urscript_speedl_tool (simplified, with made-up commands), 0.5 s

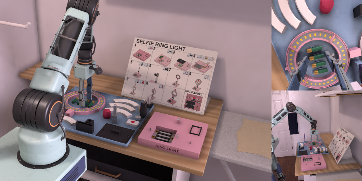R -197 721 1307, 0 100 -1, -35 -1 -94, 58. Base. Camera 754, 2 45 89, 100 -5 0

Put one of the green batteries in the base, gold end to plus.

speedl(in_tool([0.000, 0.001, 0.001, 0.01, 0.02, 0.00]), a=5)
rq_move(222)
set_base([0.000, 0.000, 0.000])
